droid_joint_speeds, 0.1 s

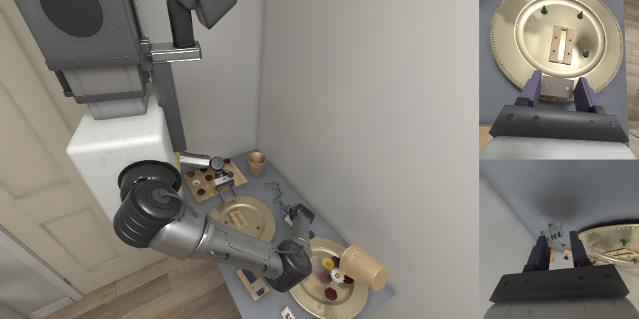R joints 52 16 -92 65 -94 34 -85, 527 23 80, 9 59 -81, -81 -43 -40, 36. L joints -24 26 -5 104 73 -62 96, 274 218 62, 20 -74 -64, -97 -26 0, 57. Torso joints 671. Base. Camera 151 -542 975, 17 73 -66, 97 -23 0

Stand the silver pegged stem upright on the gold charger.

[-0.03, -0.05, 0.01, -0.10, 0.03, -0.01, -0.07, 0.62, 0.00, 0.00, 0.00, 0.00, 0.00, 0.00, 0.00, 0.51, -0.001, 0.000, 0.000, 0.00]
